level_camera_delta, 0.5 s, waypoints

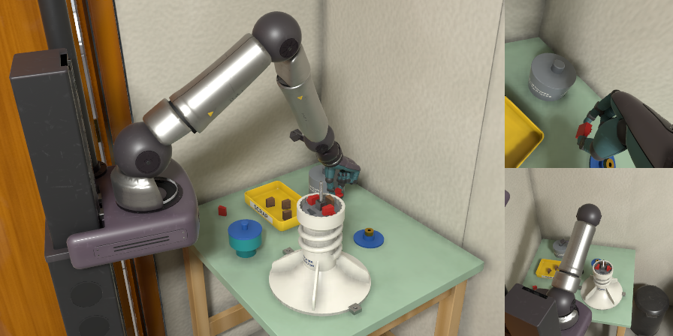R 200 834 1361, -4 100 0, 71 3 70, 10, tips 15 28 124, 17 61 126, 6 44 65, -10 41 58, -21 41 53. Base. Camera 1577, -2 48 87, 100 4 0

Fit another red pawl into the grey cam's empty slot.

R434371416502527521490t502521493i502479492m500500499r500502498l500502498 B500500500
